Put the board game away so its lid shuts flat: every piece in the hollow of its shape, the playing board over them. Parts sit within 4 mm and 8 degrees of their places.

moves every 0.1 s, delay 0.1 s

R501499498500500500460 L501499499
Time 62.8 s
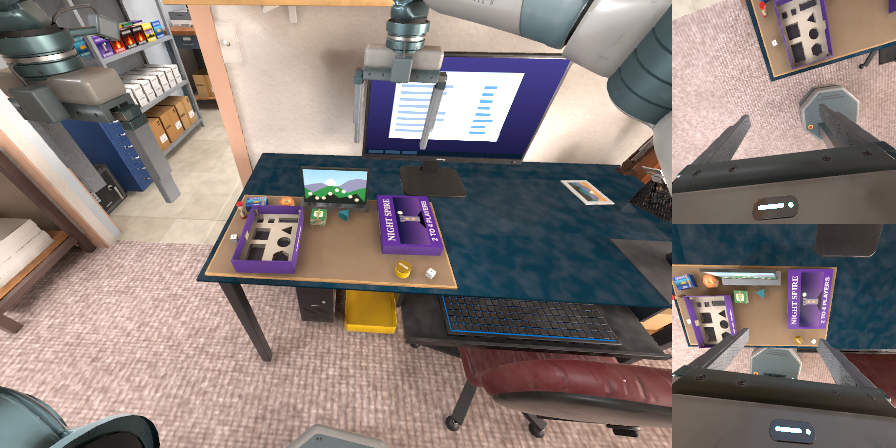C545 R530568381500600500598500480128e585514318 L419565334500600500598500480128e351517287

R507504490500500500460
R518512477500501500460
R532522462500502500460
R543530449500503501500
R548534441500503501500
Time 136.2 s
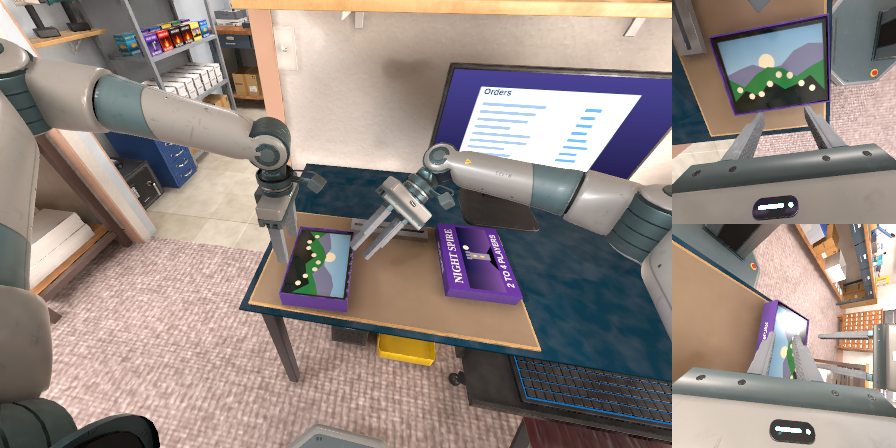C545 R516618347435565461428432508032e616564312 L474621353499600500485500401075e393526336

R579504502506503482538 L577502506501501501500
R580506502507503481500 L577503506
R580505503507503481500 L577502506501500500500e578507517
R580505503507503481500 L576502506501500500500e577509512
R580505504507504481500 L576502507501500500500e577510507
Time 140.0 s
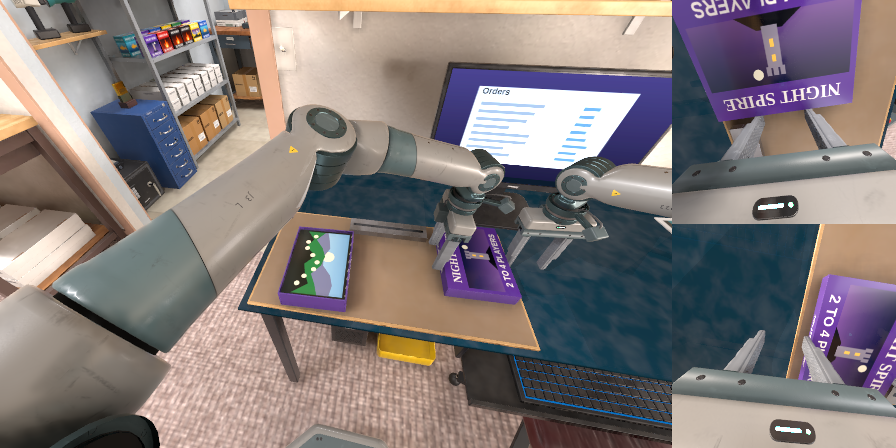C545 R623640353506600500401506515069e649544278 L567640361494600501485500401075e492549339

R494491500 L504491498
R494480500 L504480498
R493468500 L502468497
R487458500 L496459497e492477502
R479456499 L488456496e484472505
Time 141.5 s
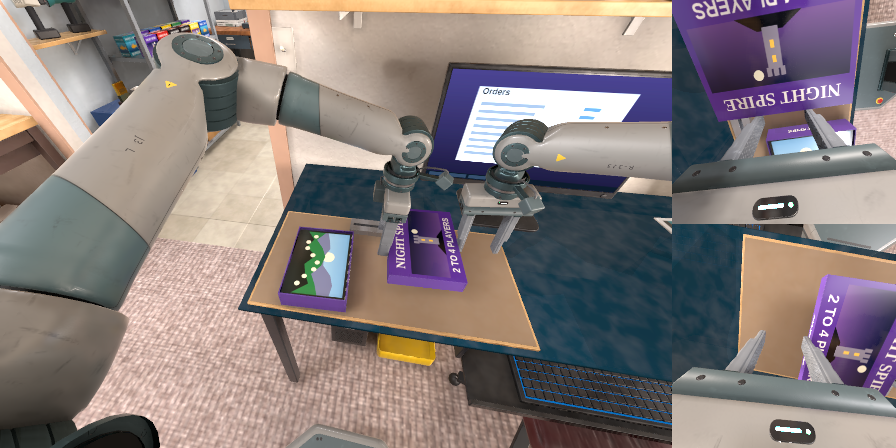C545 R582622351508600498401509514068e634532294 L527623359495600501485500401075e450529349

R430498497500499501500 L439498494e439496496
R430497497 L439498494499500499500e439499494
R430497496 L439498494499500498500e440501491
R430497496 L439499494e439500487
R431497497500500502500 L440499494
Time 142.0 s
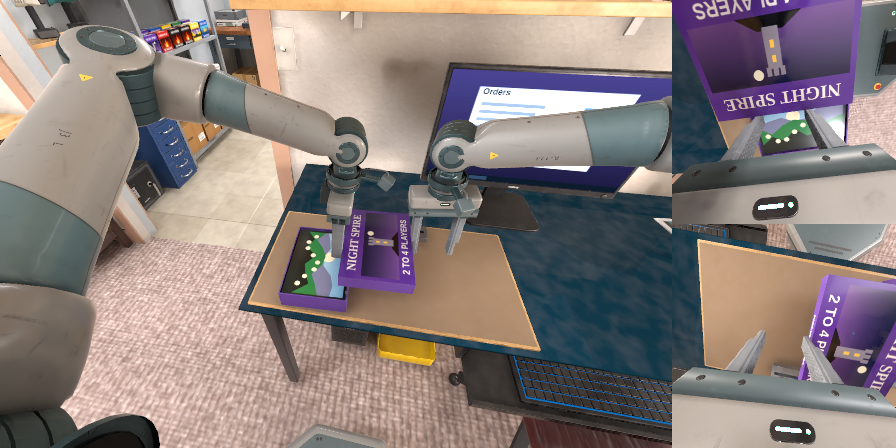C545 R554622350509600498401510514068e617530308 L499623358496600500486499401075e423527347

R432497497 L441498494498499499500
R437498497500499501500e450500523 L447498494
R445499497e455501519 L454500495
R457502497500499502500e465503514 L466503496
R468505497 L477505496
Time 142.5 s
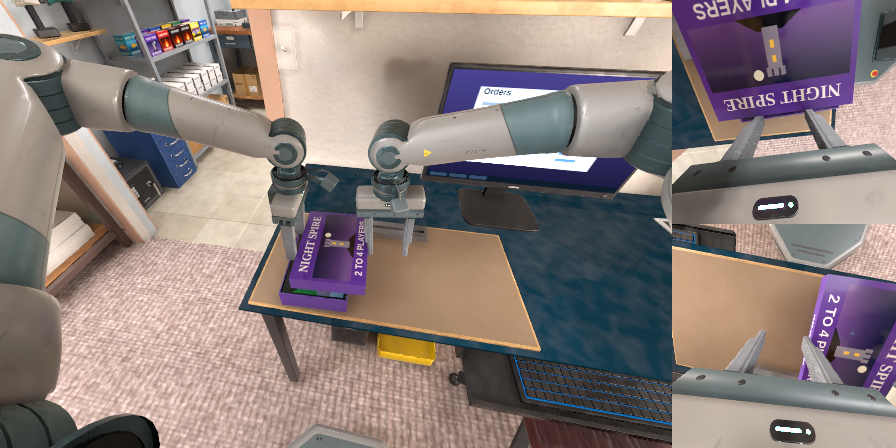C545 R529621349511599497401511513068e597529319 L474624356496600498486498401075e398528339

R481505498 L490503497
R489502499
hold
hold
R496499499501500501500 L505499498501500498500
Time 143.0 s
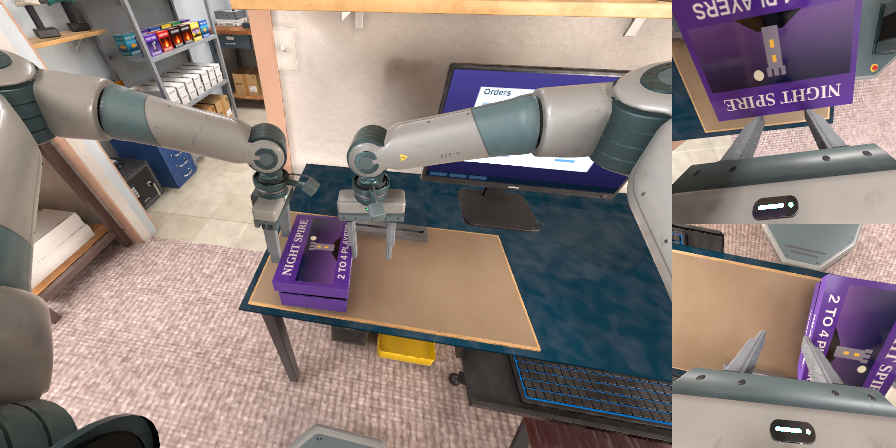C545 R522623348510599497401510513068e591530321 L466626356496600498486497401075e392529336

R496500499502499501500 L505501497
R497502499 L506503497
R497504499 L506504497
L506503497
R497502498 L506502497
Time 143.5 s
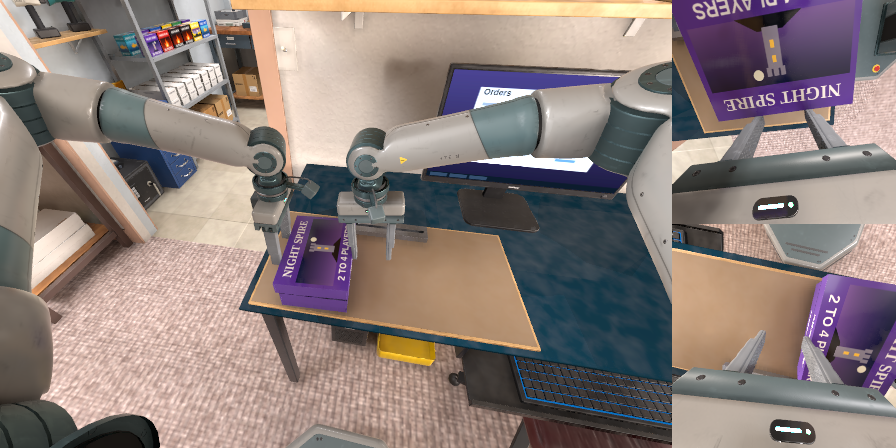C545 R522624348510599498401511512068e591531321 L467627355497600499487499401075e392530336

R497503498501500503500 L506501497501500500500
R497506497502500504500 L506502497502500501500
R497509498503500504500 L506504497502500501500
R497512498 L506507498502500501500
R496515499502500503500 L505511498
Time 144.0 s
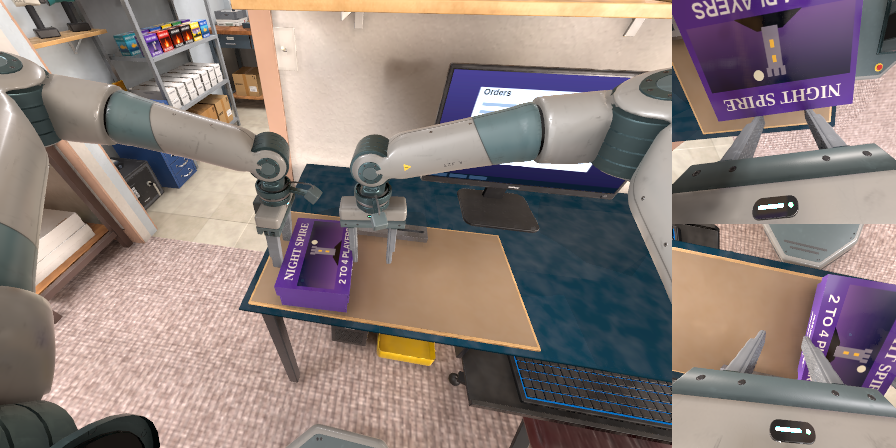C545 R522628348508600500401508513068e592533321 L467629355495600501487500401075e393531338

R495516500 L504514499
R495514500 L504514499
R496511500 L505511499
R496507499 L505507498
hold
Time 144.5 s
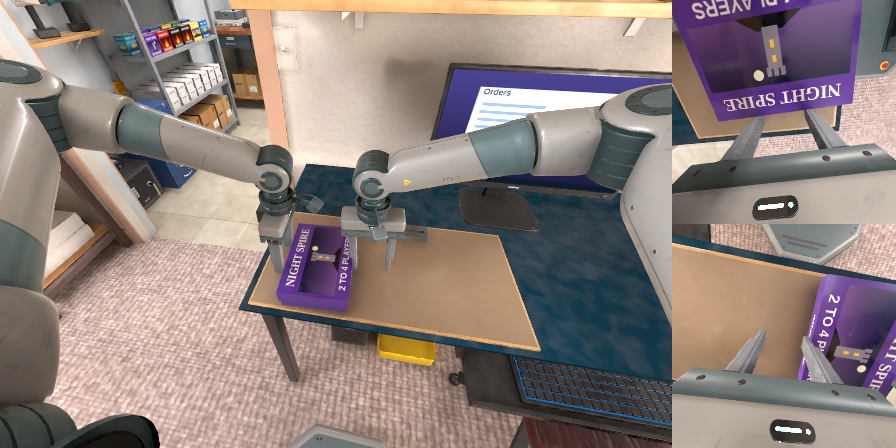C545 R522634348507600500401507513068e593537321 L467635355494600502487501401075e394534339

hold
hold
R500499499 L501498499e499497499
R503498499 L497497499
R505491498 L496492500
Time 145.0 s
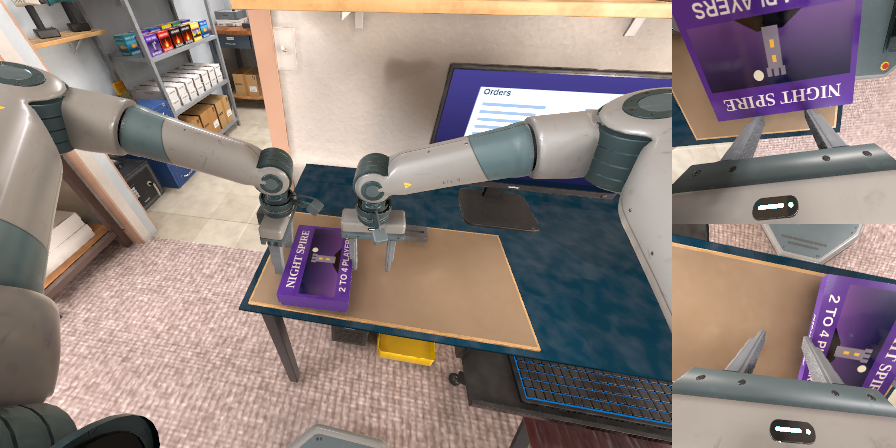C545 R522635348507600501401507513069e593537322 L467636355494600501487501401075e395534339

R505483498 L495484499
R505473498 L496474499
R505466496 L496466497
R510461491 L493462494
R515460484e516473487 L488460489
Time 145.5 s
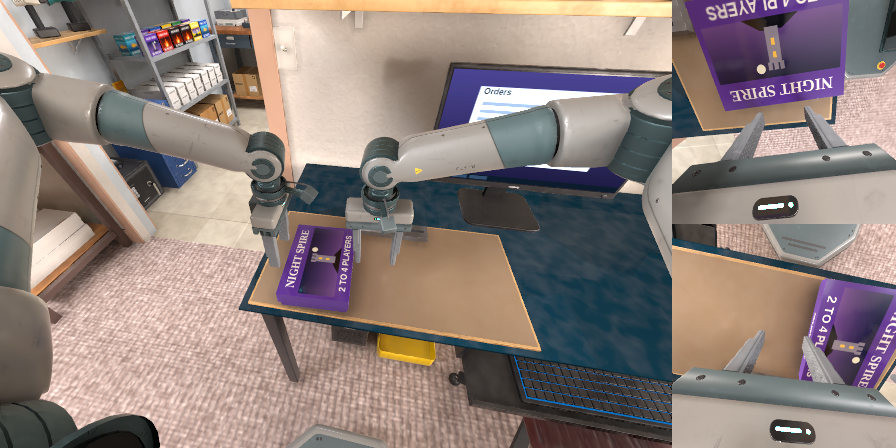C545 R524625347506600501401506513070e596533319 L465627355495600501487501401075e391530336

R520460478 L482460484
R523463474500500500520 L479461481500500500515e476481478
R521468476 L480467481
R517475481499500500500 L485474485
R510485488 L491485491
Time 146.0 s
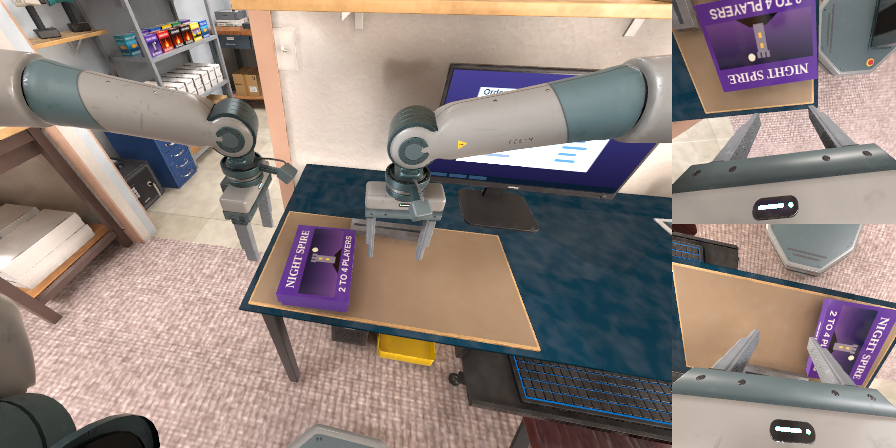C545 R532610338506600502401505513090e606521312 L457611349496600502487501401090e381522328

L496493496
hold
hold
hold
hold
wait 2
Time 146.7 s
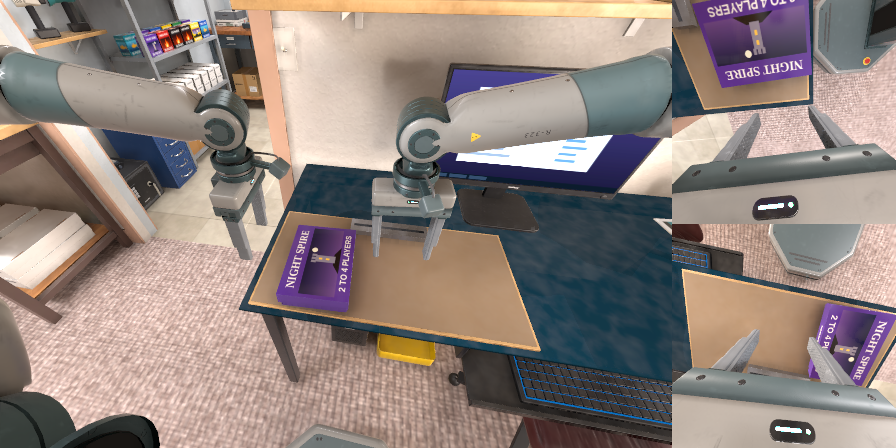C545 R534607336506600501401506513090e608519310 L455608347495600501487501401090e378521325

L501499499
R502500499 L502499499
R503500499
L502498499
hold
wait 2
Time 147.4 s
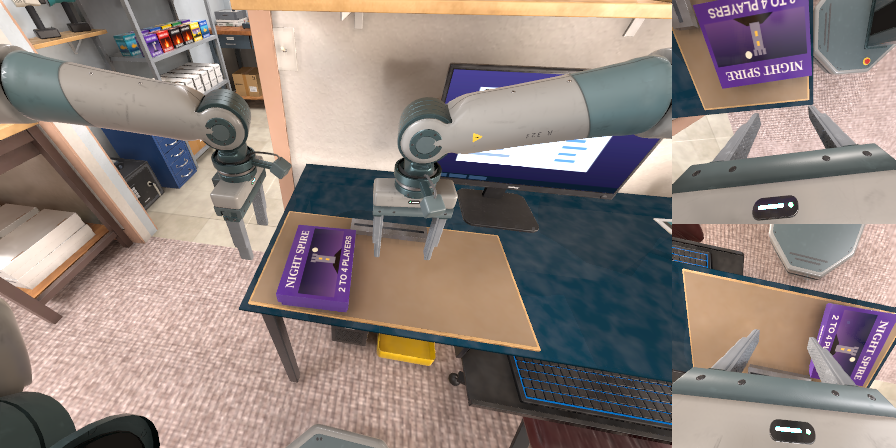C545 R535608336506600501401506513090e609519310 L455608347495600501487501401090e379521325

hold
hold
hold
hold
hold
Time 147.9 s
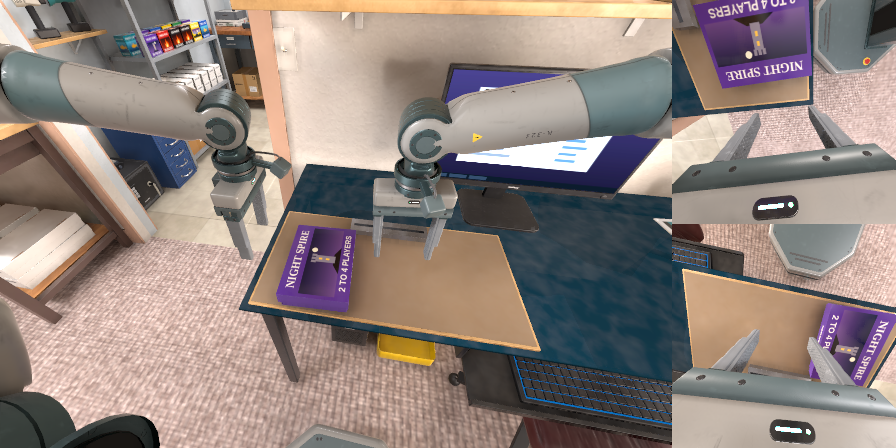C545 R535608336506600501401506513090e609519310 L456608347495600501487501401090e379521325

hold
hold
hold
hold
hold
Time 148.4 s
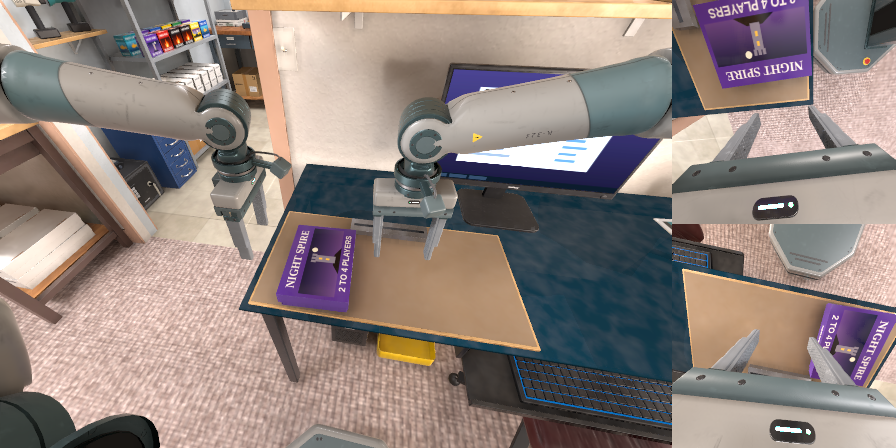C545 R535608336506600501401506513090e609519310 L456608347495600501487501401090e379521325

done
